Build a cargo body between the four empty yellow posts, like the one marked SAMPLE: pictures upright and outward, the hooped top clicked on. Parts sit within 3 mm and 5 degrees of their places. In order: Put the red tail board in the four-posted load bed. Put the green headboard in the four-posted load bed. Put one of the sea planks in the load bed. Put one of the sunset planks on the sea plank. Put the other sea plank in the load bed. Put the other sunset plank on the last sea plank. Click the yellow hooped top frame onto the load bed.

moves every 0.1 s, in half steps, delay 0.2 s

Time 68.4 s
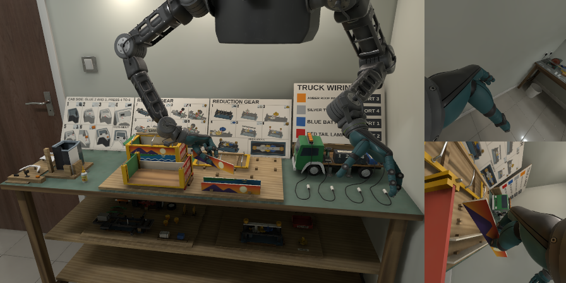C521 R490628531545570445584488553000t514538625i523550626m506554624r490543556e415520578 L586591415456568441415488551096t515512623i521394624m504394625r487393622e639536527

R454480490500560496500
R455480492500558496500
R455482497497558497500
R456482499497560497500t504515495i499498498
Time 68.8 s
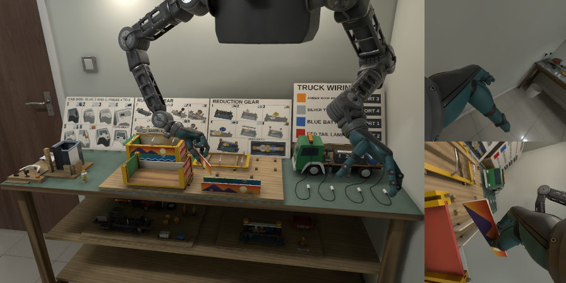C521 R479623529521570431598485514000t514538625i523550626m506554624r490543556e416514590 L586591415456568441415488551096t515512623i521394624m504394625r487393622e639536527

R458486505497560497500
R461486508497560497500
R459488512497560497500
R459490516497560497500e518494528
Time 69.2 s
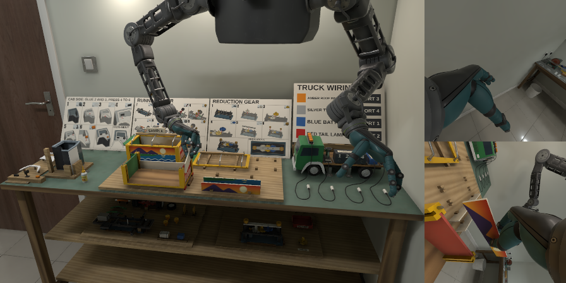C521 R469620529493569428595482474000t514538625i523550626m506554624r490543556e420510600 L586591415456568441415488551096t515512623i521394624m504394625r487393622e639536527

R460494524495560497500
R462496529494560499500
R463500538496560498500
R463502542496562498500
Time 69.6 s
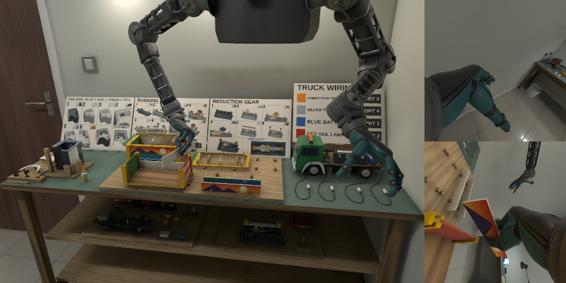C521 R460619534466568435576479439000t514538625i523550626m506554624r490543556e424509605 L586591415456568441415488551096t515512623i521394624m504394625r487393622e639536527

R465504548494562499500
R466506555493560501500
R466508559494560499500
R463508560496560500500
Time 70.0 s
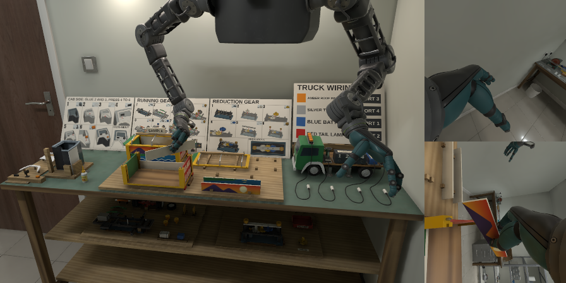C521 R451619544443567452545477414000t514538625i523550626m506554624r490543556e430512610 L586591415456568441415488551096t515512623i521394624m504394625r487393622e639536527

R466508559495560502500
R465508556494560504500
R470514550495554502500
R478522538497540503500
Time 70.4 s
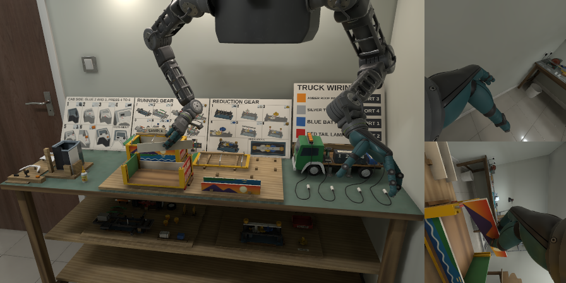C521 R443621557428565477507474404000t514538625i523550626m506554624r490543556e438515615 L586591415456568441415488551096t515512623i521394624m504394625r487393622e639536527

R486520525497526501500
hold
R499502502
hold
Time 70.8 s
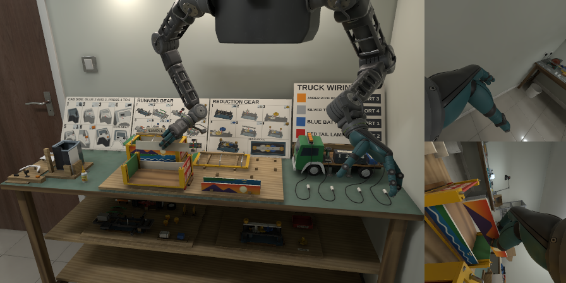C521 R440624564424565491488472405000t514538625i523550626m506554624r490543556e444519617 L586591415456568441415488551096t515512623i521394624m504394625r487393622e639536527

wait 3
Rt505515495i500498498
hold
hold
R500500500498502499500
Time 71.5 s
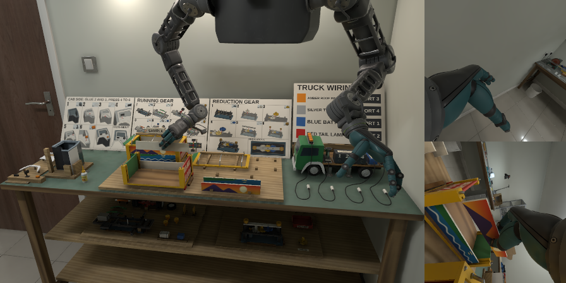C521 R440625563424564491488472405000t515538625i523550626m506554624r490543556e444519617 L586591415456568441415488551096t515512623i521394624m504394625r487393622e639536527

R500500500498504499500
R500500500496506498500
R500500500496506498500
R500502500496506498500
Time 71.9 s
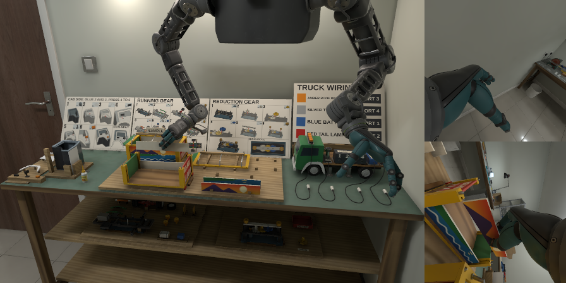C521 R440625563424565491486471405000t515538625i523550626m506554624r490543556e444519617 L586591415456568441415488551096t515512623i521394624m504394625r487393622e639536527

R498502499496506500500e500506496
R498500499496506500500
R498500499496506500500
R500500500496506498500
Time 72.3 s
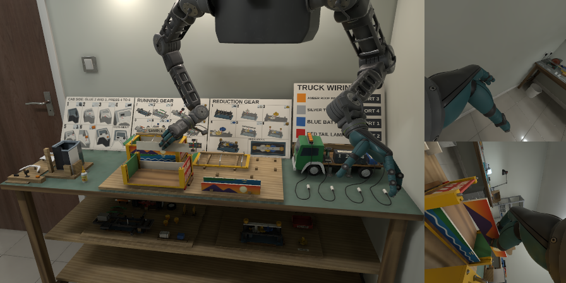C521 R440625563424565493482468407000t515538625i523550626m506554624r490543556e445521616 L586591415456568441415488551096t515512623i521394624m504394625r487393622e639536527

R500500500496506498500
R500500500496506498500
R500500500496506498500
R500500500496506498500
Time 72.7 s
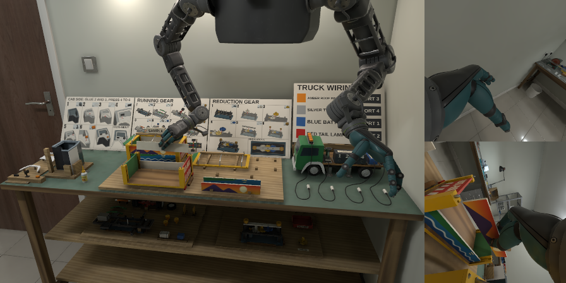C521 R440625563425566494478466409000t515538625i523550626m506554624r490543556e446521617 L586591415456568441415488551096t515512623i521394624m504394625r487393622e639536527

hold
hold
R500500500
hold
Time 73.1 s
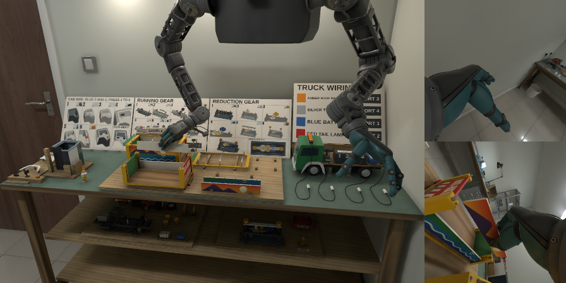C521 R440625563425566495475464410000t515538625i523550626m506554624r490543556e447522617 L586591415456568441415488551096t515512623i521394624m504394625r487393622e639536527

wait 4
R500504500499502502500
R500508500
hold
R501504498
R500506500502500501500
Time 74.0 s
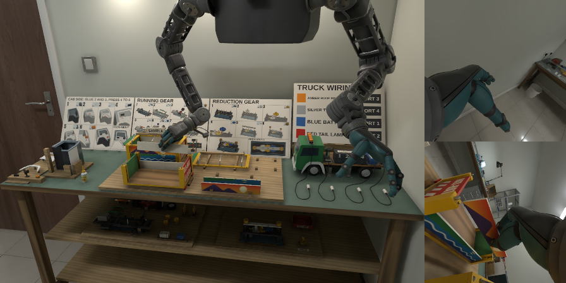C521 R440626563424565495474464410000t515538625i523550626m506554624r490543556e448523617 L586591415456568441415488551096t515512623i521394624m504394625r487393622e639536527

R500508500
R502508501
hold
R502504501500498500500
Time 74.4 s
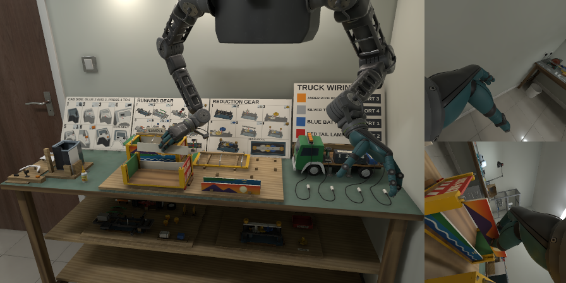C521 R440627563424565496474464410000t515538625i523550626m506554624r490543556e449524616 L586591415456568441415488551096t515512623i521394624m504394625r487393622e639536527

R499502502500496500500
R500502504502496501500
R501500503504496500500
R503502499503498499500t505516494i499498498m500497499
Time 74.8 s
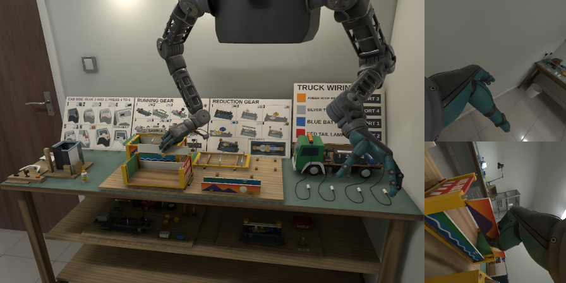C521 R440628563424565495476465410000t515538625i524550626m506554624r490543556e448524616 L586591415456568441415488551096t515512623i521394624m504394625r487393622e639536527

R504502495501502498500
R504504495500502496500
R503502497500502496500
R500502500
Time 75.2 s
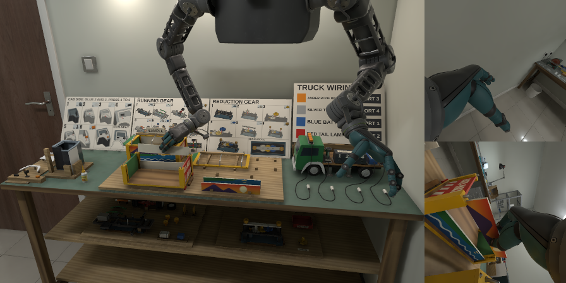C521 R441628563425566496476466409000t515538624i523551626m506554625r490543556e448524616 L586591415456568441415488551096t515512623i521394624m504394625r487393622e639536527

R501502503499502497500
R501502503501502498500
R501502503503502497500
R502502501505502498500
